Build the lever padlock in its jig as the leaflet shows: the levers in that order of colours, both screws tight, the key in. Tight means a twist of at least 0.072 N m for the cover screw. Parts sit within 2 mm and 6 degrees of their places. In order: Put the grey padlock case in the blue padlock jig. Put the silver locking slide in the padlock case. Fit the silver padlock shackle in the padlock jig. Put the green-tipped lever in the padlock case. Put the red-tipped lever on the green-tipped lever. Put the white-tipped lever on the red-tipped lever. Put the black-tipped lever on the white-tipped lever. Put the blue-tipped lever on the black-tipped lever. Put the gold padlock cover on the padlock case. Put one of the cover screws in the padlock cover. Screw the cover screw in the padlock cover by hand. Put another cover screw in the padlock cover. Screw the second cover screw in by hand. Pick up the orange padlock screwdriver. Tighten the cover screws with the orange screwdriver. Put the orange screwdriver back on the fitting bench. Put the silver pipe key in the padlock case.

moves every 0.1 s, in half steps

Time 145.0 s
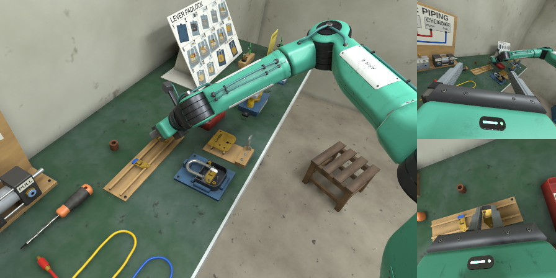C545 R471649407446576536562506579022e583576418 L478588268479506597596486522110e524664181

R572480453469562487500e496484498
R580496450471570487500e484488496
R582498450475572486500
R582500450481574486500
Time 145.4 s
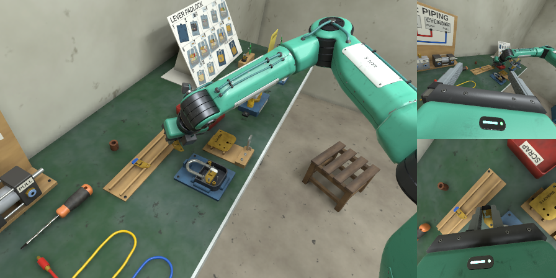C545 R487648398473588539592512538022e583574418 L478588268479506597596486522110e524664182

R584504450485576485500
R582508450493576487500
R582510450497576486500e463496491
R580510450503576488500
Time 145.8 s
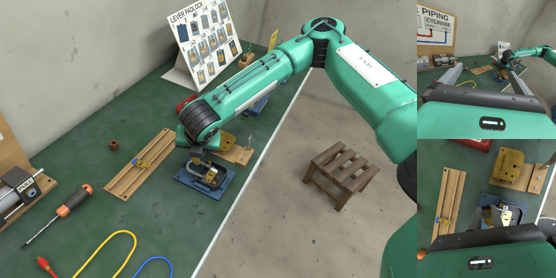C545 R504649388503591541599504484022e577574416 L478587268479506597596486522110e524664182

R576514453507572489500
R559520462509554491500
R538524476507536493500
R519520486504518496500
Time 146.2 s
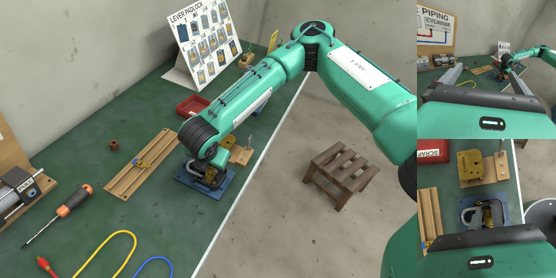C545 R515654382523588541587500452022e571576415 L478588268479506597596486522110e524664181

R508514495
R502506498
hold
R502498498
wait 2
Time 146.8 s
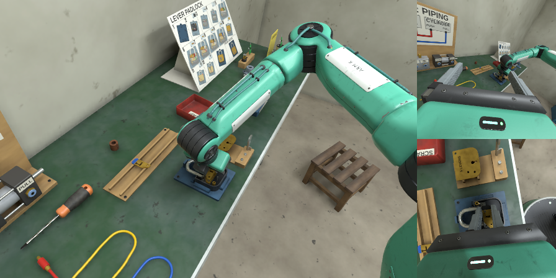C545 R515656381524588541587500451022e570577414 L478588268479506597596486522110e524664181

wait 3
R502500498
R502502498500502500500
R502504498
R502506498
